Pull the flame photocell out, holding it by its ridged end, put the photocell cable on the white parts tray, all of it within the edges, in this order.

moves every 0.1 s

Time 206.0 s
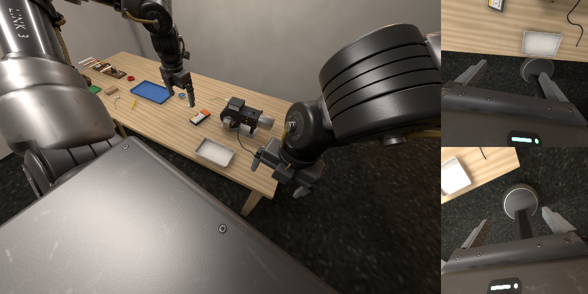C555 R537594289500600500580500440110e593503274 L460597379500600500580500440110e412502349

L500500500500500500460
L498500501502499496460
L495500503505497489460
L493500504507495483460
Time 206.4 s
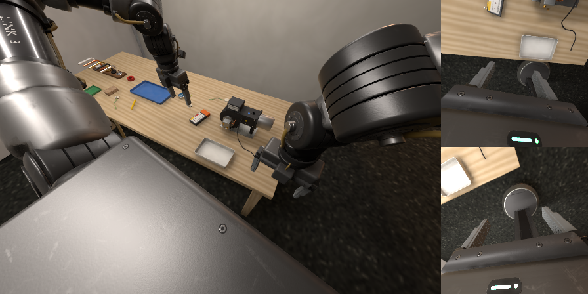C555 R537594289500600500580500440110e592504273 L459597380510599504582495442072e405505347

L493500504507495481460
L494501503507496482469
L497502503506496484500
L501503503505496486500e469582491
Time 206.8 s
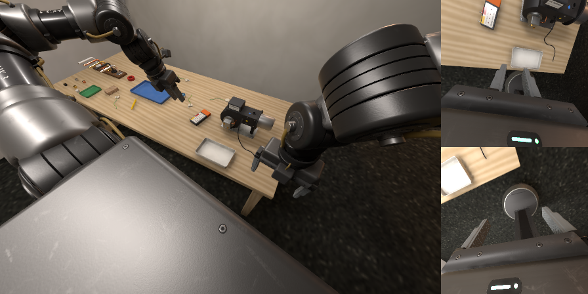C555 R537594290500600500580500440110e593504274 L457598381534593515582479446034e384527339

L503503502504497489500
L503504501503498492500e496565501
L501504500502499494500e497534496
L499504500502498495500e494520491
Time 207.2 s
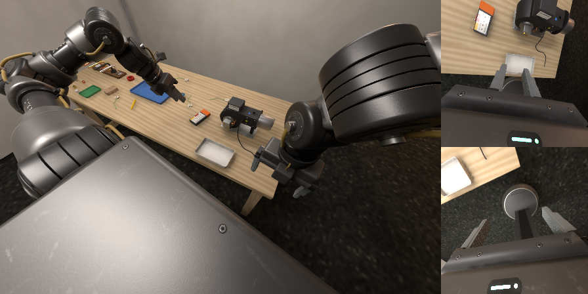C555 R537594289500600500580500440110e593504273 L458599381544588519580471447034e380554337

L500503499502498495500e494521490
L507507500503498491500e495531488
L516515501504497486500e496545483
L528524501503497487500
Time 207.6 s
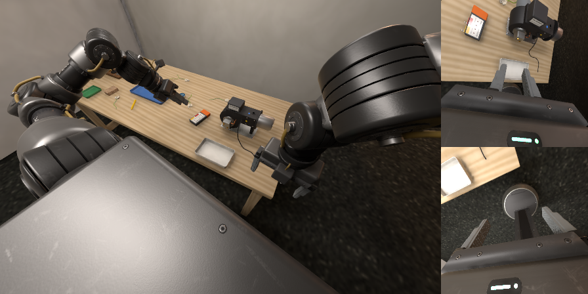C555 R537594290500600500580500440110e593504274 L462604382556579525577462449034e378567333

L540529500502499491500
L541526499500500497500e508488515
L531518499499500501500e511485519
L522511500499500503500e516498519
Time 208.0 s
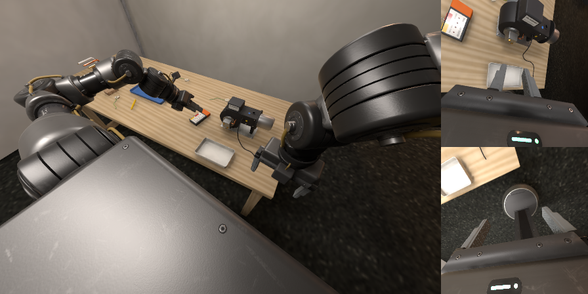C555 R537594289500600500580500440110e593503274 L476613382558577525576459449034e381566337

L519510501499500503500e522517518
L519510501499501503500e526528517
L523512501498501504500e536533520
L532515503498501507500e549531528
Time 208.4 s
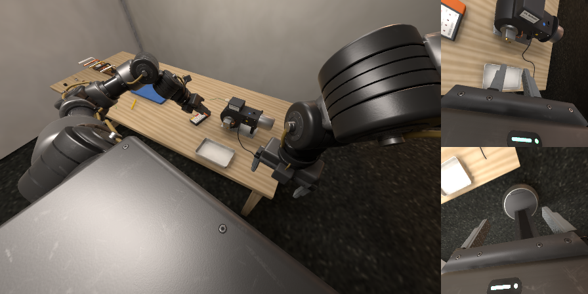C555 R537594289500600500580500440110e593504274 L486618382554581523578462450034e392577344

L539516504498500510500e556520533
L542514506498500511500e558499536
L542512507498500512500e556481536
L542511509499500513500e560469535
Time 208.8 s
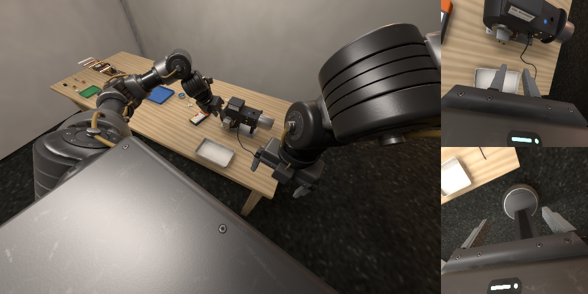C555 R537594289500600500580500440110e593503273 L503624385541589520583473450034e415578358

L543509511499499515500e567464532
L543506513500499515500e570465525
L541504514501499514500e571464518
L537502513501498513500e565468510
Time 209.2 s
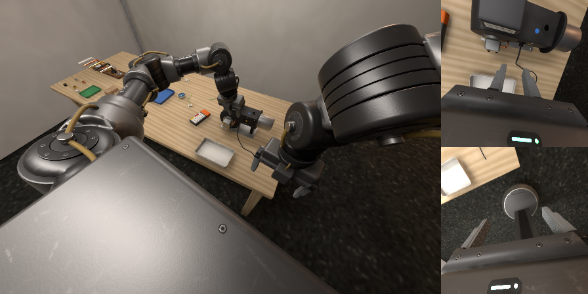C555 R537594289500600500580500440110e593503274 L520627391522596520587490452034e443564369

L532500513501498512500e561470504
L524498510501498509500e548477500
L511498506e523489499
L502500501501500501500e507495500
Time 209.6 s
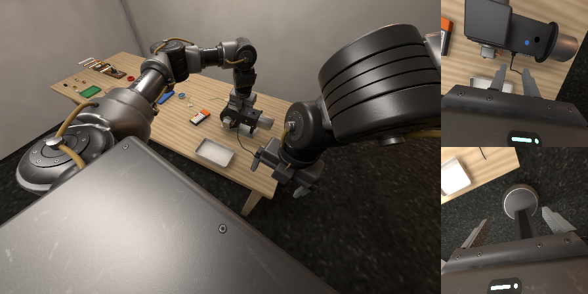C555 R537594290500600500580500440110e592504274 L528627394511597521589500454034e462555370

Le499500500
hold
hold
hold
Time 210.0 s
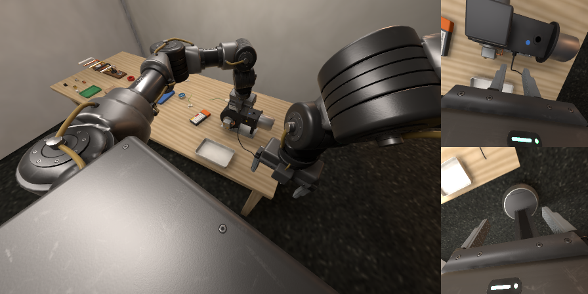C555 R537594289500600500580500440110e593504274 L528627394511597522588500453034e462555370

hold
L501500500
hold
hold
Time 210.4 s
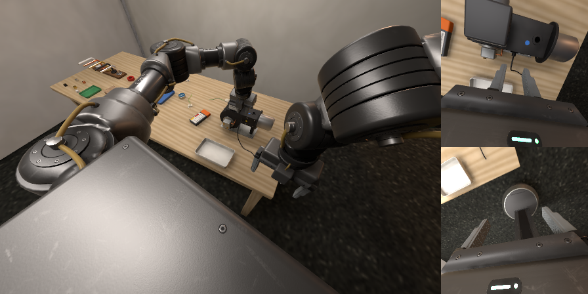C555 R537594289500600500580500440110e593504274 L528627394511597522588500453034e462555370

hold
L502519504e505500500
L503537508500501500500e506504499
L503542510e507511498
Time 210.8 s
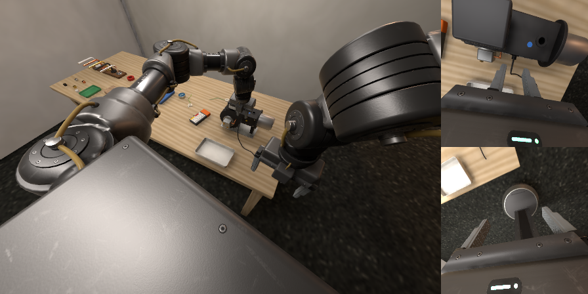C555 R537593290500600500580500440110e593504274 L529637397511597521588500453034e464555370

L503537509e509514498
L502529506e508515498
L502520504
L502511503
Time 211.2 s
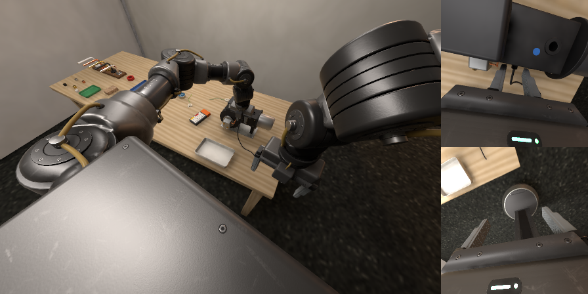C555 R537593289500600500580500440110e593503273 L530647399512597521588500452034e467560369

L501508501
hold
L500501500
hold
L500500500500500500467
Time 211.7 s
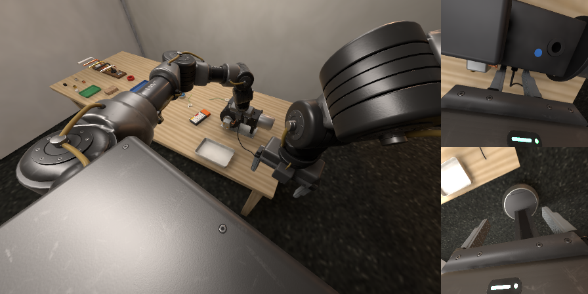C555 R537593289500600500580500440110e593503273 L530649399512597521588500452034e467562369

hold
hold
hold
hold
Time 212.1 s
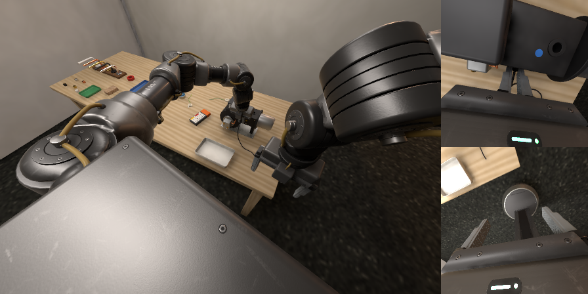C555 R537593289500600500580500440110e593503273 L530649399511597521588500453012e467562369

hold
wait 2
L499500496
L497500492
L492500484
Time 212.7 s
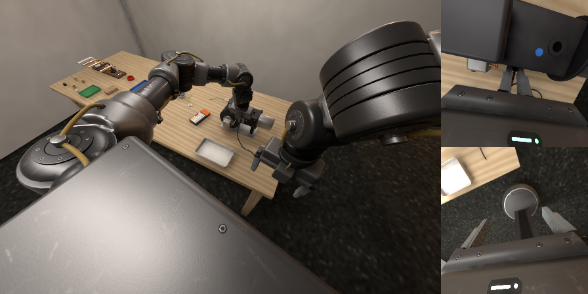C555 R537593289500600500580500440110e593503273 L529649398512597522588500453012e466562368

L488499476
L485499469
L484498467
L487491474498500501500
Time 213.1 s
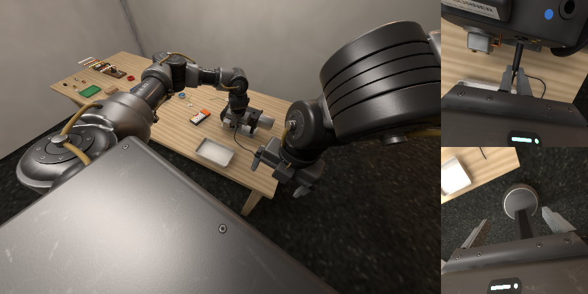C555 R537593290500600500580500440110e593503274 L524648388512597522588500453012e460563370

L491481482497500502500e495485502
L504467486496500502500e510468502
Re500499501 L516455487496500502500e521451501
L522447486496500503500e530441497
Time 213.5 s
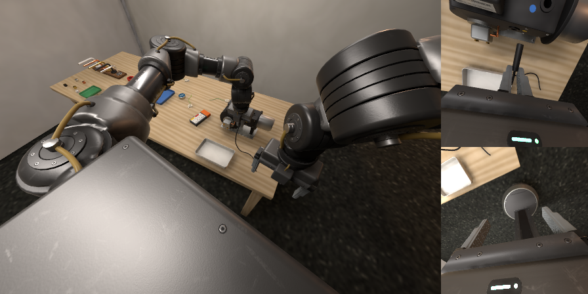C555 R537594289500600500580500440110e593504273 L527635381510598517588499452012e461552370

L523444486496500503500e528440493
L522443486496500502500e528441488
L520445488496500502500e524444485
L512449492497503502500e515452485
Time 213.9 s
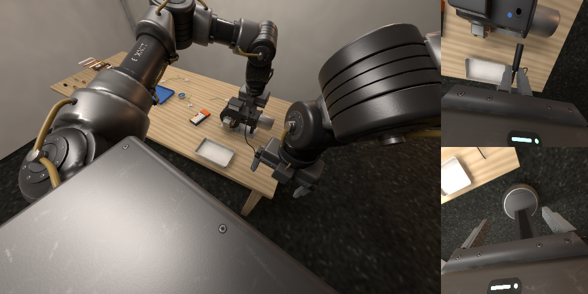C555 R537594290500600500580500440110e593503274 L535611376506599512588500452012e472527366

L504453495497509502500e504462488
L493463490498524502500e488472493
L485472483499539501500e476478497
L476483481499548500500e468485500
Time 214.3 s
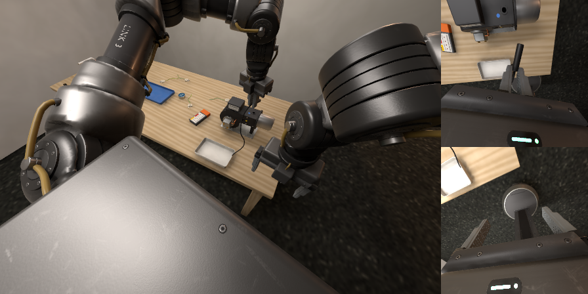C555 R537594290500600500580500440110e593503274 L532597371508599507562500421012e468514363

L472491482499550500500
L471497483500550500500
L471500483500550501500
L471500483500550501500e472496499
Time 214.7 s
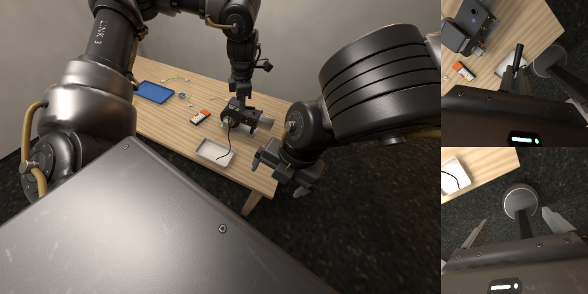C555 R537594289500600500580500440110e593503273 L520596364511599500494500400012e454512363

L471500482500550501500e473495498
L470499482500549500500e475496497
L470500483499549501500e476497498
L470500483499550501500e479497497
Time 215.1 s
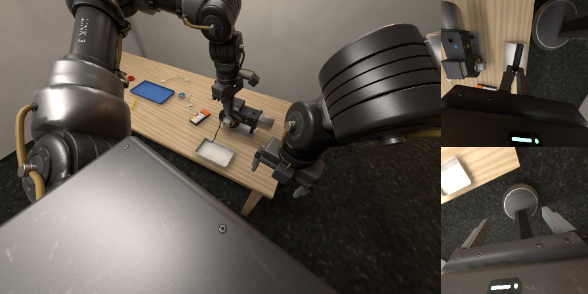C555 R537594290500600500580500440110e593503274 L507596357508599493430500428012e444510363

L470500483500550501500e480497497
L470500483500550500500e481497496
L470499483500549500500e482497496
L469499484500542501500e482498496
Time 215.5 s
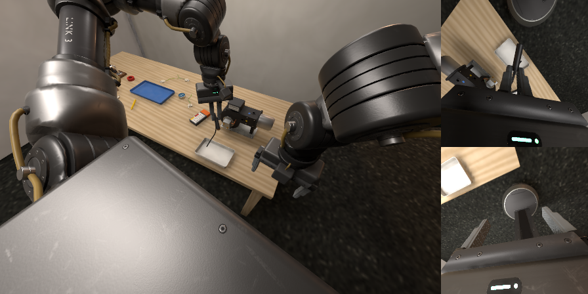C555 R537594289500600500580500440110e593504274 L495596350501599490400500490012e435509361

L471500485500533501500e483499496
L482500490500519500500e490499496
L493500496
L500500500499501501500
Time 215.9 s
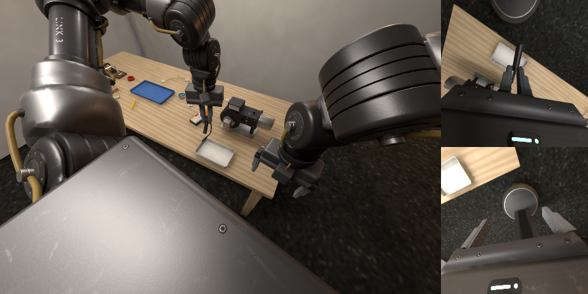C555 R537594289500600500580500440110e593503274 L488596346499599490401500514012e430509359

hold
L501500500500500500500
hold
hold
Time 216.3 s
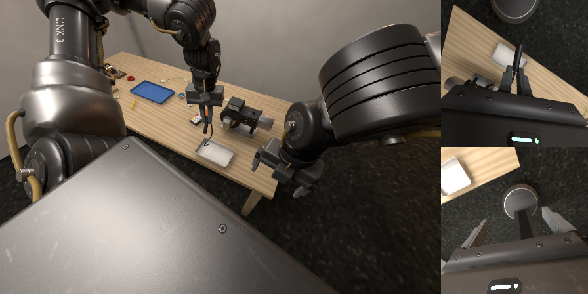C555 R537594289500600500580500440110e593503274 L488596346499599489401500514012e431509360

hold
hold
hold
hold
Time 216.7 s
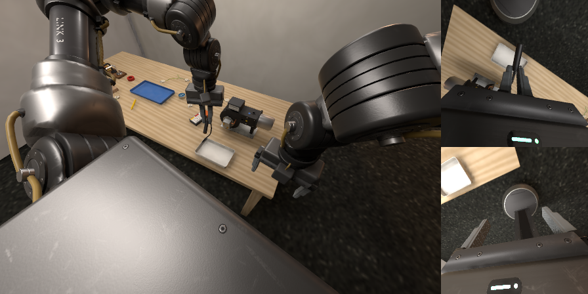C555 R537594289500600500580500440110e593503273 L488596346499599489401500514012e430509359

hold
hold
hold
hold
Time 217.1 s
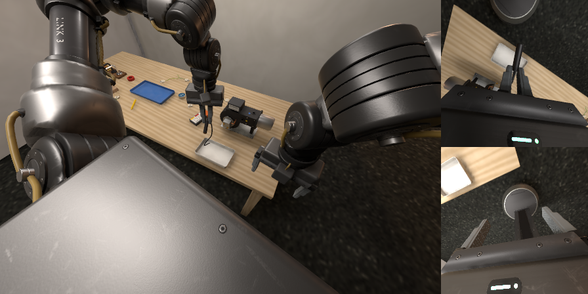C555 R537594289500600500580500440110e593503274 L488596346499599489401500514012e431509360

hold
hold
hold
hold
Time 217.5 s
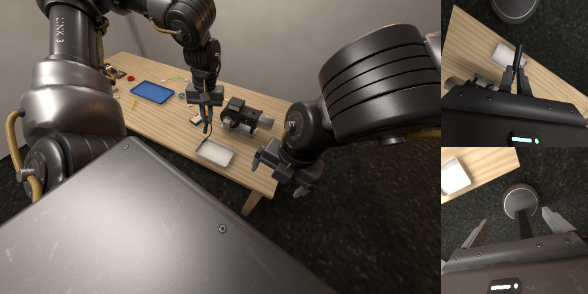C555 R537594289500600500580500440110e593503274 L488596346499599489401500514012e431509360

hold
hold
hold
hold
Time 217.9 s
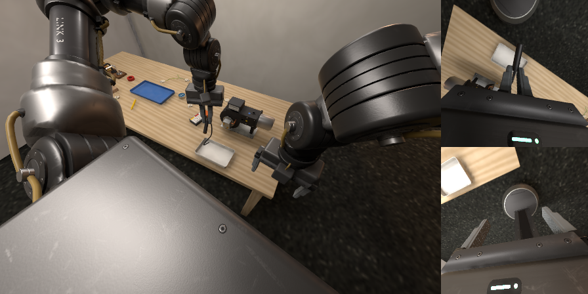C555 R537594289500600500580500440110e593503274 L488596346499599489401500514012e431509360

hold
hold
hold
hold
hold
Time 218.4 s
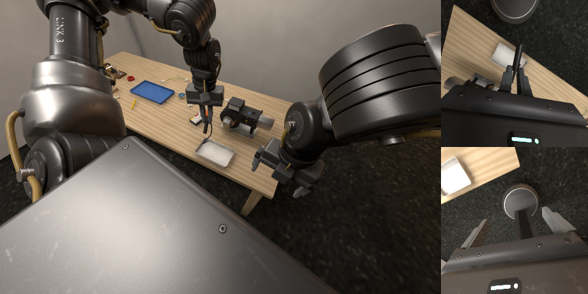C555 R537594289500600500580500440110e593503274 L488596346499599489401500514012e431509360

L499507504501499497500
L497514509502498495500
L495520514503497494500
L495522518504496494500
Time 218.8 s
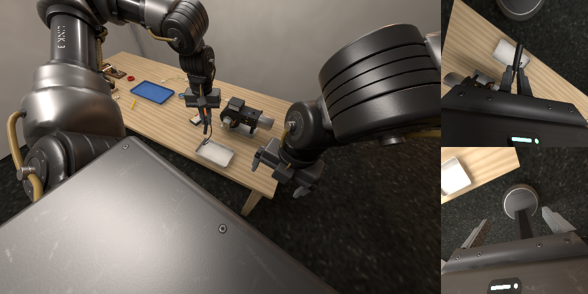C555 R537594289500600500580500440110e593503274 L487602351505600492401506511012e426514361

L496526521505496496500
L497528521505496499500
L500529519504497502500
L503529516504498505500
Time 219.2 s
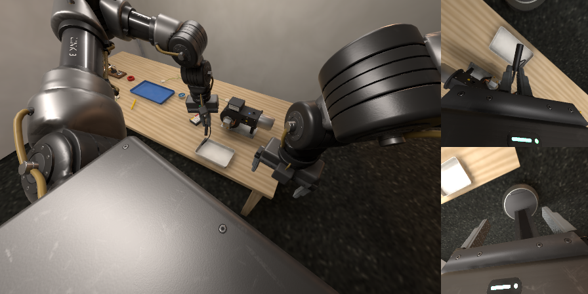C555 R537594289500600500580500440110e593503274 L486614359506600498400506506012e425522363

L505529514504501507500e532506510
L506528513505504508500
L507527510505507508500
L507527507505509508500
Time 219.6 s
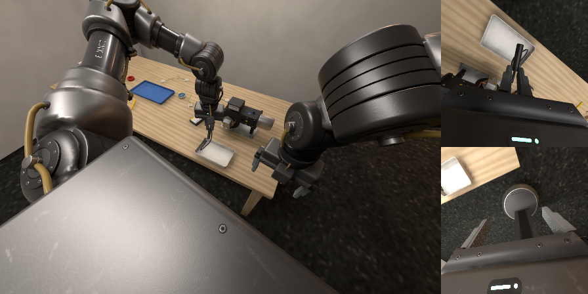C555 R537594289500600500580500440110e593503274 L489626364494600505401494513012e439525367

L508526505505513506500
L509525504506516505500e529517505
L510525503506520503500e521523505
L510525500506523501500
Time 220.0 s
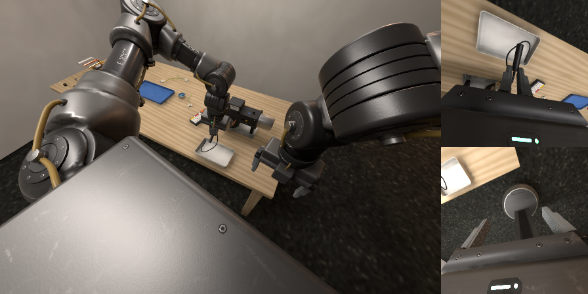C555 R537594289500600500580500440110e593503273 L492636366490599514408486536012e451532370

L509525499505526498500
L509524497505528496500e491529503
L508524495503531493500
L508522494501532492500
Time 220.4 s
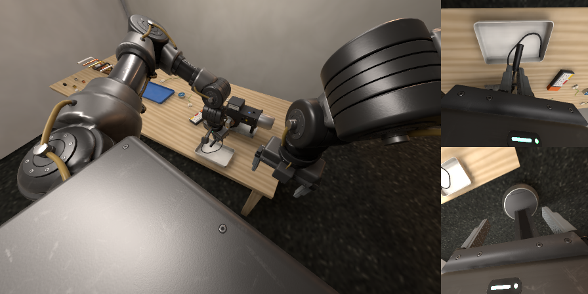C555 R537593290500600500580500440110e593503273 L496646364504598521429488570012e449543371

L507521494498534491500
L506521492495536490500
L505521491493538491500
L504521491491538493500e475514495
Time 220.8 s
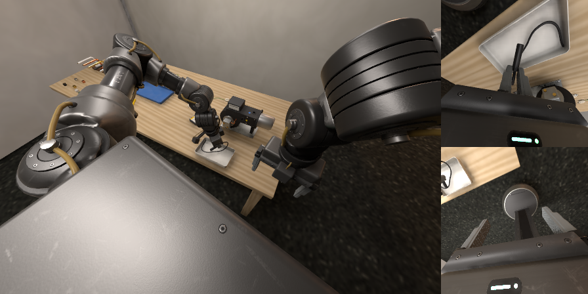C555 R537593290500600500580500440110e593503273 L499655361523597506473500596012e434552369

L503520490490537496500
L502519490490536498500e505512500
L501519489492535502500e518515502
L500518490495534506500e532510504
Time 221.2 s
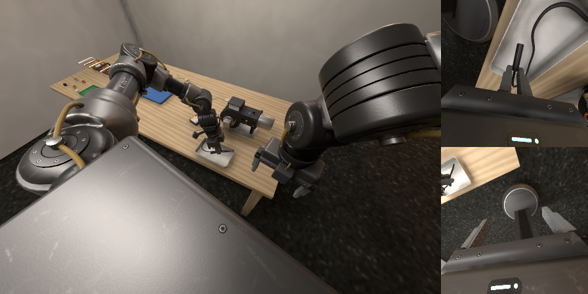C555 R537594289500600500580500440110e593504273 L499664357520596482523513596012e435558369

L499517491500532509500
L498516492505528511500e541509502
L499514493510521511500e537510500
L499513495512514509500
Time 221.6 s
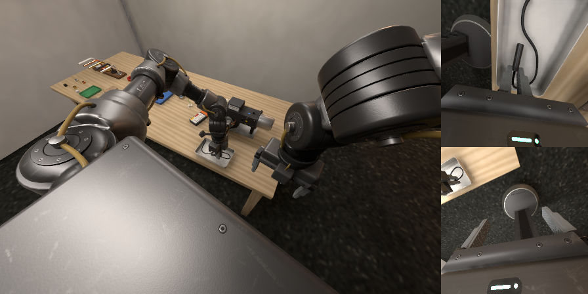C555 R537594289500600500580500440110e593504274 L499671353500599487554511583012e451562370

L498512497514509507500
L499510498515506506500
L499509499512504504500
L501507499507502502500
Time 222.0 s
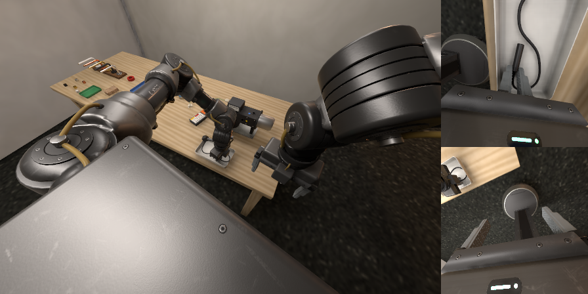C555 R537594290500600500580500440110e593504274 L498675353492600505560501580012e462565369

L500505500
L500503500501500500500
hold
hold
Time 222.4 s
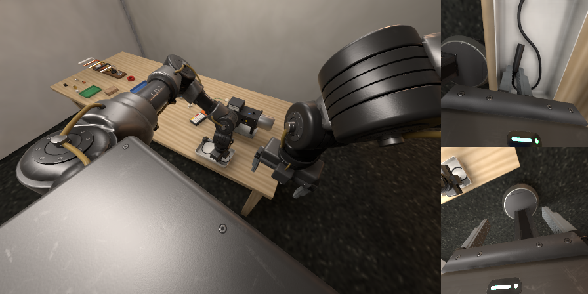C555 R537594289500600500580500440110e593504274 L498676353492599507561500580012e463566369

hold
hold
L500500500500500500512
hold
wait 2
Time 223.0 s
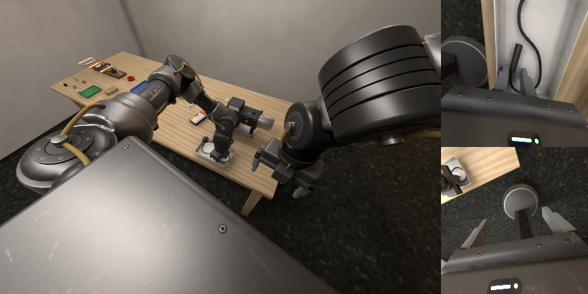C555 R537594289500600500580500440110e593504274 L498676353491599507561500580024e464566369

L500497499
L500492499
L500484500
L500475500
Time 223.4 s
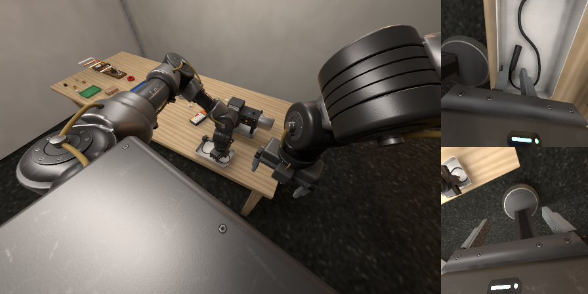C555 R537594289500600500580500440110e593504274 L498673353492599507561500580024e463564369

L500464500500500500540
L500455500500499500540
L500450500500500500540
Re500501500 L500451500499500500540e494462501
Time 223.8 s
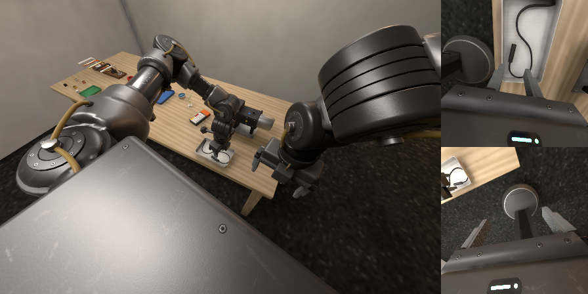C555 R537594289500600500580500440110e593504274 L498655353492599507560499580048e460551371

L500459500499500501540
L500477500500500501537
hold
L500500500
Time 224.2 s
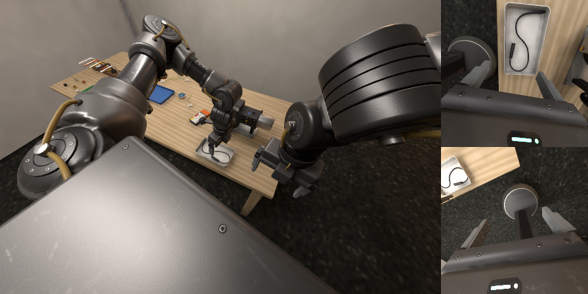C555 R537594290500600500580500440110e593504274 L498644353492599507560500580099e458543371

hold
hold
hold
hold
